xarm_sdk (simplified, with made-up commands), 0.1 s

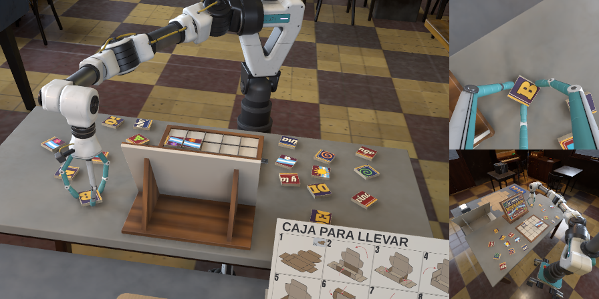R 555 -679 11, 0 0 -100, -99 -17 0, 56, tips 0 -32 198, 31 17 198, -31 17 198. Base. Camera 1759 -685 936, -80 26 -54, 27 96 6
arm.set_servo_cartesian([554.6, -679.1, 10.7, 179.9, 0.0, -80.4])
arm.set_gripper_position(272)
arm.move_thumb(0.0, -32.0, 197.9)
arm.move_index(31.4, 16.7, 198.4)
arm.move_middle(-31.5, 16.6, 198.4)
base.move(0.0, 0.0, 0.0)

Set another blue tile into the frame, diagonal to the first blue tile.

arm.set_servo_cartesian([554.7, -678.9, 16.8, 180.1, 0.0, -80.3])
arm.set_gripper_position(199)
arm.move_thumb(0.0, -23.4, 196.2)
arm.move_index(13.7, 8.9, 194.6)
arm.move_middle(-15.1, 8.3, 194.8)
base.move(0.0, 0.1, 0.0)
